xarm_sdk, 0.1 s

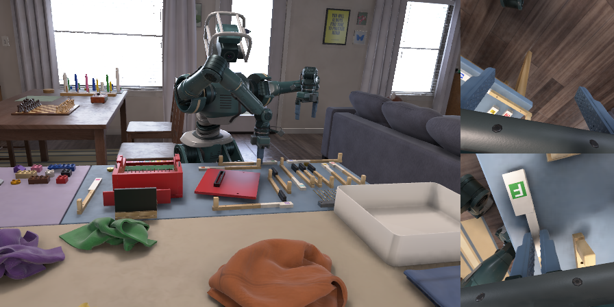R 363 -35 18, -1 0 -100, 89 -45 0, 10. L 311 301 180, 1 0 -100, 0 100 0, 110. Base. Camera 1450 -1042 507, -76 58 -30, 60 80 4
right.set_servo_cartesian([362.8, -35.1, 17.5, -179.7, 0.3, 63.4])
right.set_gripper_position(74)
left.set_servo_cartesian([310.9, 301.0, 180.3, -180.0, 0.8, -179.9])
left.set_gripper_position(850)
base.move(0.0, 0.0, 0.0)

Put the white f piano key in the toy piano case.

right.set_servo_cartesian([362.8, -35.8, 25.1, -179.7, 0.3, 63.6])
right.set_gripper_position(0)
base.move(0.0, 0.1, 0.0)
